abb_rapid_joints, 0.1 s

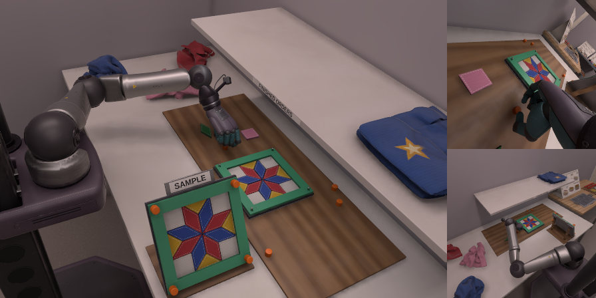R joints -66 104 -100 93 78 74 46, 568 70 29, 0 0 -100, 35 -94 0, 10, tips 17 29 106, 18 65 108, 7 43 74, -10 40 66, -21 39 60. Torso joints 645. Base. Camera 52 -810 851, 39 67 -64, 89 -45 7
MoveAbsJ [-65.8,104.4,-100.2,92.7,78.2,74.4,46.3], vmax, fine, tool0;
g_MoveTo 9.7;
Set_thumb [17.4,29.2,106.5];
Set_index [17.8,64.5,107.6];
Set_middle [6.5,43.3,73.7];
Set_ring [-9.9,40.3,66.0];
Set_little [-21.4,38.9,59.7];
Set_torso [645.4];
Set_base [0.0,0.0,0.0];

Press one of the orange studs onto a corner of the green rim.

MoveAbsJ [-66.1,104.4,-98.3,92.5,77.9,72.6,47.3], vmax, fine, tool0;
g_MoveTo 10.4;
Set_thumb [17.6,28.5,105.7];
Set_index [17.8,64.6,107.6];
Set_middle [6.5,43.2,73.1];
Set_little [-21.3,38.9,59.7];
